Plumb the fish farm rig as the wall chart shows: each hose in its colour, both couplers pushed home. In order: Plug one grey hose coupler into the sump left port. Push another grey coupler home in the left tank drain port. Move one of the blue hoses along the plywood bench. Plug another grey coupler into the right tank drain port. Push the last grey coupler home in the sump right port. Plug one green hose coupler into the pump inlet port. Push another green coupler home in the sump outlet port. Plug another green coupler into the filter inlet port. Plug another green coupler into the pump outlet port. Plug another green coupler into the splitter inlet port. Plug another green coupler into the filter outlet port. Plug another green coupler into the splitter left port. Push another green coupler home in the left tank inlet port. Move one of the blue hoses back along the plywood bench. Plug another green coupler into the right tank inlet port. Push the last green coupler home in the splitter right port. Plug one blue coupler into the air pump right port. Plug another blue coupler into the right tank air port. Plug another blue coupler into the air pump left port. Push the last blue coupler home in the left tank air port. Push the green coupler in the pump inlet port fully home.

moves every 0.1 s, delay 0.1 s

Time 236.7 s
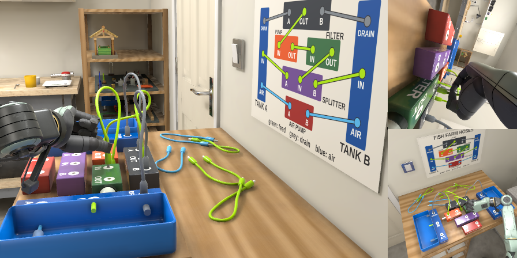C515 R453566468576537554445492583000t523547630i525563632m508554576r486551568e348571427

R500513500
R500514500
R500514500
R501512500499500501500
R501510501
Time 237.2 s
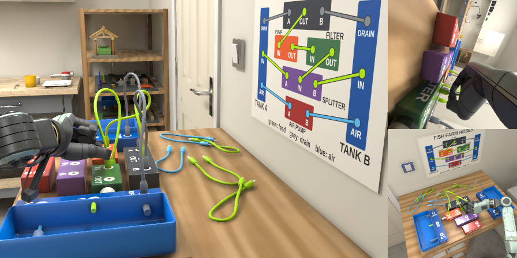C515 R452569467576537554445492583000t522547629i525564632m508554576r486551568e347571427

R501503501
R501497501
R501499501
hold
R500501500
